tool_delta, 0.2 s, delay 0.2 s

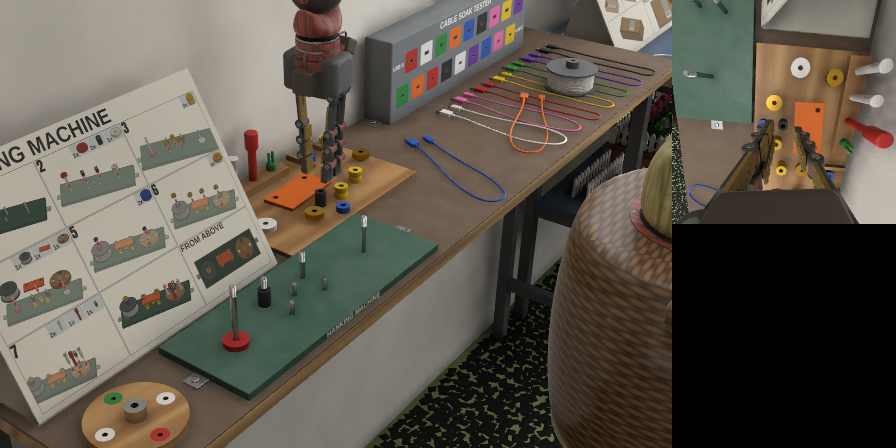R -27 680 1347, 0 100 0, -87 0 49, 29. Base. Camera 761, 0 51 86, 100 0 0

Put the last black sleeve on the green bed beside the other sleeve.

R500499504500500500500 B500500500
